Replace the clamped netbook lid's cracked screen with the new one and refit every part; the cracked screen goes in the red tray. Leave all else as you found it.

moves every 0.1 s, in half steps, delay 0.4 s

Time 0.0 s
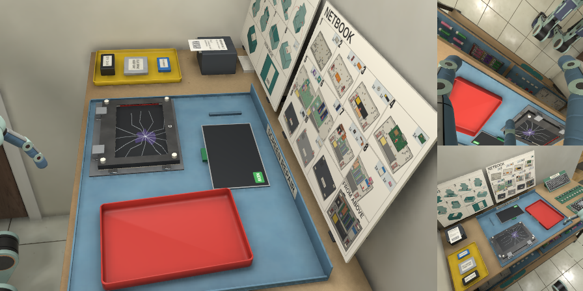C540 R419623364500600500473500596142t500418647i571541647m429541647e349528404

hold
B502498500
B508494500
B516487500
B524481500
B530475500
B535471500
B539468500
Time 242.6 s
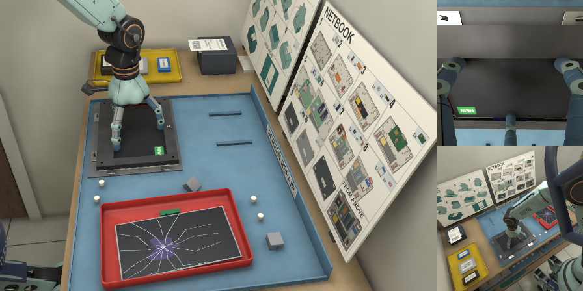C540 R458658451502600499534500594132t500423647i567538647m442535649e415535405

Rt500512500i495494499m493502497
Ri491494500m498500498
Rt500509499i495497500m501499499
Rt500500499i494498500m503498499
R500500500t500499499m504498500
Rt500499500
Rt500501500
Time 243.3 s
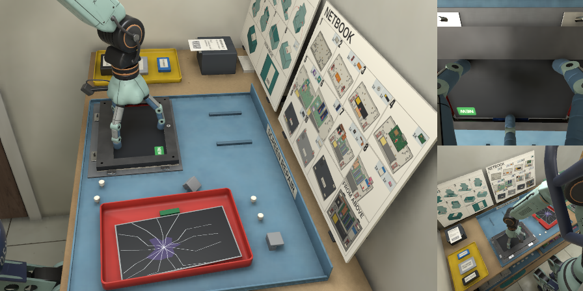C540 R458658451501600499534500594126t500430647i564536646m440535647e415536405

Rt500518501i474485500m525485499
Rt500535498i455474492m545474492
Rt500498499i502501500m496502499
Rt500485499i519511500m480512500
Rt500478500i528516502
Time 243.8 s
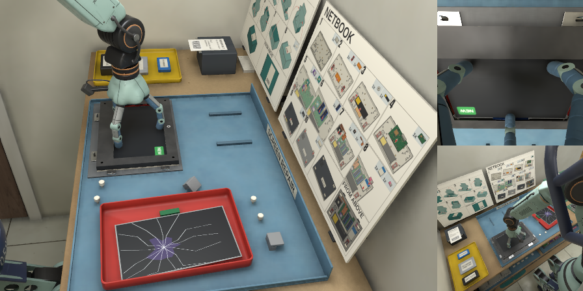C540 R458658451501600499534500594116t500433647i557533646m444533647e415535405

Ri518511499
Rt500498500i511506499
R500492500i507504499
R500484500
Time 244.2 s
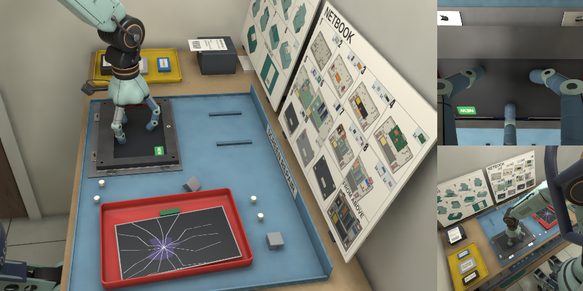C540 R458658451501600499534500594087t500443647i541524647m457525647e415535405

R500486500i498499500
Ri496498500
hold
Ri497498500
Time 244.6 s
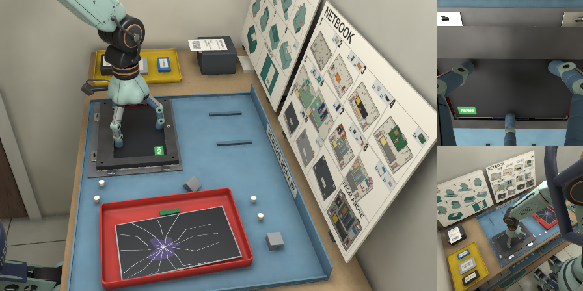C540 R458658451501600499534500594116t500435647i560534646m445532646e415535404

R500500500500498500500t500494500i504502500m494503500
R504496494500488500500t500484500i514508500m484509500
R508492485500478500500t500484500
R512494479501468502500i509505500m491505500
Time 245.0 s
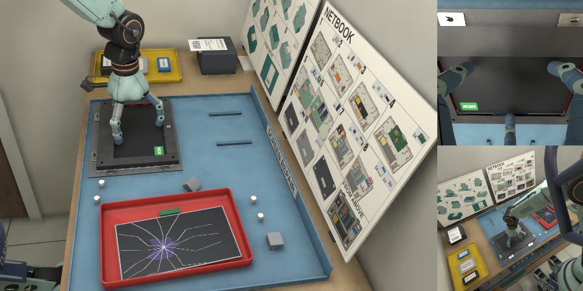C540 R458656451501600499534500594114t500435647i557533646m445532646e414535404

R514498478501462502500
R516500477500460500500
R515502475500460500500
R513506476500464500500
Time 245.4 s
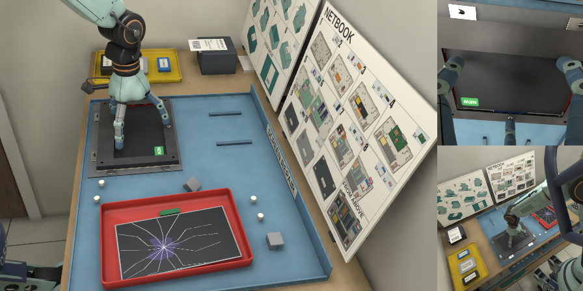C540 R459655448501600500522500597142t500419647i570540646m430541646e414534403

R511508481498470501500
R508506489498482501500
hold
hold
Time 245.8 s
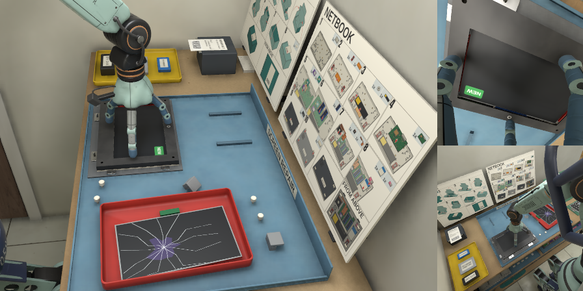C540 R462655443500600500493500600142t500418647i571541646m429541647e414534401

hold
R500504500
R500508500
R500512500
R500512500
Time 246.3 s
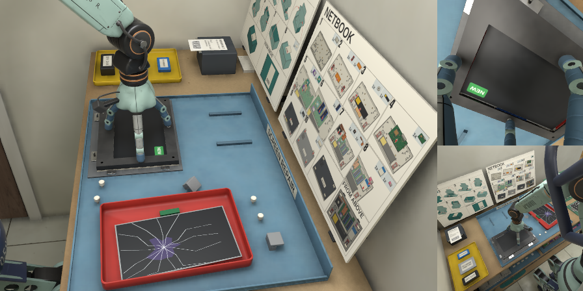C540 R463656441500600500482500598142t500418647i571541646m429541647e415534400

R500514500
R498520501t500501500
R498526501
R500530500i498500501
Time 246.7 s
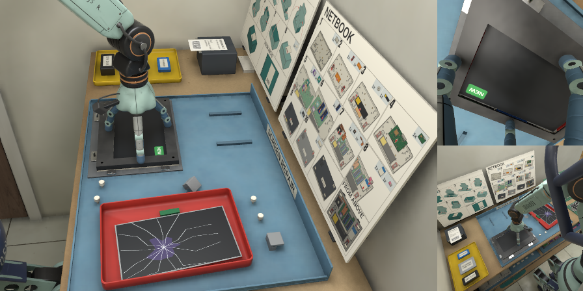C540 R463657441500600500482500598142t500417646i572541646m429541647e416535401

R500532500t500502501
Rt500503501
R498534501
R498532501t500503502i497500502
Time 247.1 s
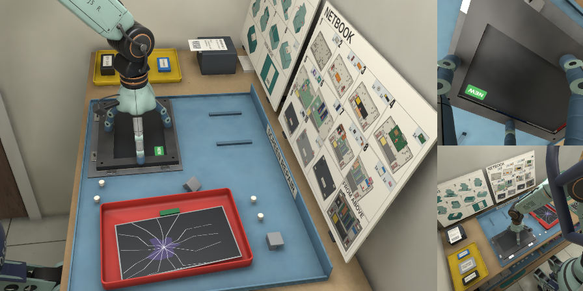C540 R463658441500600500482500598142t500417646i572541646m429541646e416535401

R498520501t500504502
R498506501i496500502
R500498500t500504502
R500492500t500504502
R500492500
Rt500499500i500499500
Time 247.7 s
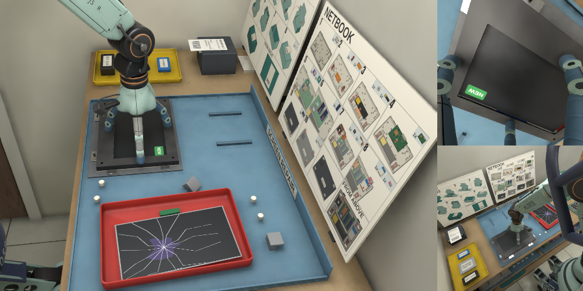C540 R463657441499600500482500598142t500417646i572541647m429541646e416535401

R500498500t500498499i502500499
Rt500498499i502500499
R502496499t500504499i496497499m505497500
R505482496500502500500t500511499i490494499m510494500
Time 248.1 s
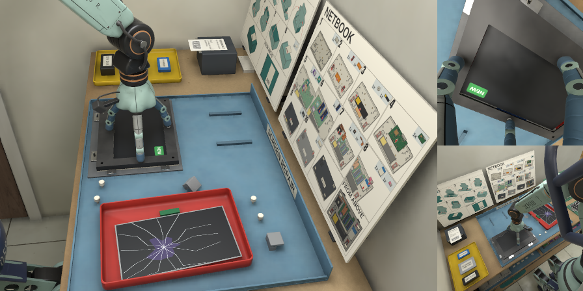C540 R463656441500600500482500598142t500421648i569541648m429541647e415534401

R513470489500504500500t500511500m510494500
R538476468500508500500t500509499i491495499m509495499
R566492448500514500500t500507500i490494500m509495500
R579500438500518500500t500505500i489494500m510494500
R582502434500518500500t500505500i489493500m510494500
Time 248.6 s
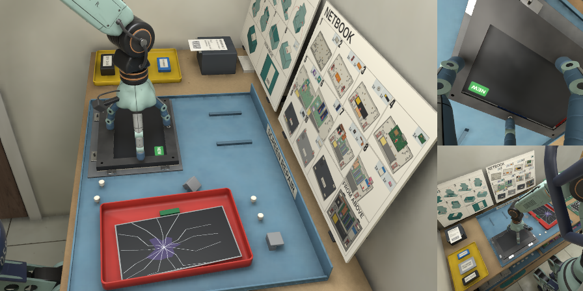C540 R464654441500600500482500598136t500424647i565538647m434538647e415534400

R580500435499518498500t500506500i489494500m510494500
R581500437499518498500t500508500i489494500m510494500
R581500437499518498500t500508500i489494497m510494499
R582502434499518498500t500509500i490494493m510494495
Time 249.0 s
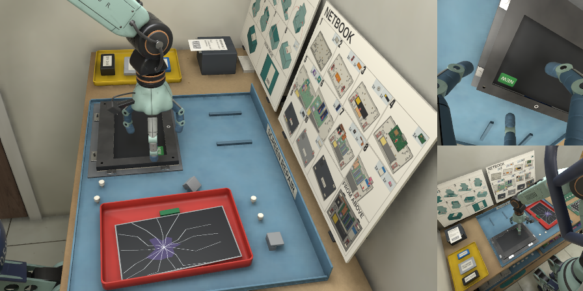C540 R476651432500600500492500600110t500435647i553531646m446531647e418535397

R580502435497518499500t500509500i489493489m510494491
R581502437497518499500t500509500i489493489m512493487
R581500437499518498500t500511495i490494493m511494491
R580500435500518500500t500512491i491495496m510495494
